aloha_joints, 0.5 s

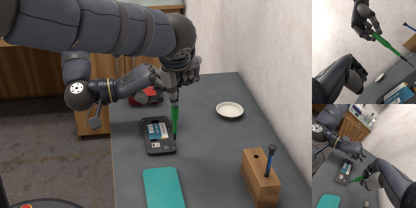R joints 71 49 -99 92 112 -40 -66, 497 -156 1026, 8 3 -100, 2 100 4, 1, tips 14 38 124, 15 62 125, 7 45 62, -10 43 56, -21 40 52. L joints 21 -2 -84 60 -76 -89 106, 490 -36 962, 83 26 -49, -51 2 -86, 0, tips 21 -44 81, 17 -48 124, 6 -44 74, -10 -40 66, -23 -38 60. Torso joints 920. Base. Camera 509 -868 1489, -6 83 -56, 100 7 -1
[0.360, -0.035, -1.465, 1.046, -1.328, -1.546, 1.849, 0.00, 0.021, -0.044, 0.081, 0.017, -0.048, 0.124, 0.006, -0.044, 0.074, -0.010, -0.040, 0.066, -0.023, -0.038, 0.060, 1.241, 0.858, -1.736, 1.612, 1.948, -0.690, -1.145, 0.01, 0.014, 0.038, 0.124, 0.015, 0.062, 0.125, 0.007, 0.045, 0.062, -0.010, 0.043, 0.056, -0.021, 0.040, 0.052, 0.920, 0.000, 0.000, 0.000]

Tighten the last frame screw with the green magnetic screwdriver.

[0.360, -0.036, -1.465, 1.044, -1.329, -1.547, 1.850, 0.00, 0.021, -0.044, 0.081, 0.017, -0.048, 0.125, 0.006, -0.044, 0.075, -0.010, -0.040, 0.066, -0.023, -0.038, 0.060, 1.240, 0.532, -1.649, 1.140, 2.080, -1.454, -2.080, 0.00, 0.017, 0.056, 0.117, 0.018, 0.043, 0.118, 0.007, 0.044, 0.063, -0.010, 0.042, 0.057, -0.020, 0.040, 0.053, 0.921, 0.000, 0.000, 0.000]
